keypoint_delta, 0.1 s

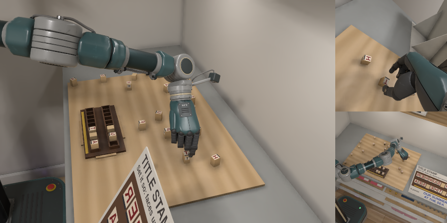R 66 579 645, -1 100 0, 19 0 -98, 21, tips 15 22 124, 15 72 126, 6 44 74, -10 40 66, -22 39 59. Base. Camera 643, 1 58 82, 100 -1 0

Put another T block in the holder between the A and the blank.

R498501500502499504504499495t500500500i500500500m500500500r500500500l500500500 B500500500
